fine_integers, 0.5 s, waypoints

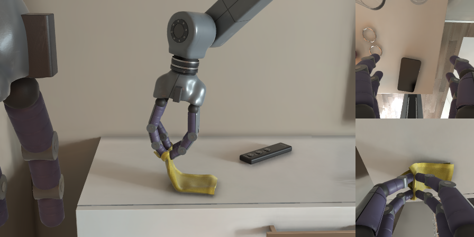R 479 -715 92, 15 -3 -99, -97 18 -15, 0, tips 22 -9 176, 22 9 176, -22 9 176, -22 -11 177. L 617 -13 276, 0 0 -100, 0 -100 0, 151, tips 22 88 176, 22 -88 176, -22 -88 176, -22 88 176. Camera 513 212 444, -5 -95 -29, -100 5 1
47869,-71451,9158,-19407,23409,-1786,0,2196,-949,17614,2211,938,17648,-2211,860,17565,-2211,-1125,17716,61710,-1332,27571,-31408,0,9,15130,2211,8759,17590,2211,-8761,17589,-2211,-8762,17588,-2211,8766,17586

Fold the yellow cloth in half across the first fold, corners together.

43930,-71070,9181,-18644,21906,-3483,0,2202,1955,15949,2211,-3186,15014,-2211,-3092,15056,-2211,3066,15042,61693,-1320,27583,-31412,-3,5,15130,2211,8759,17590,2211,-8761,17589,-2211,-8762,17588,-2211,8766,17586
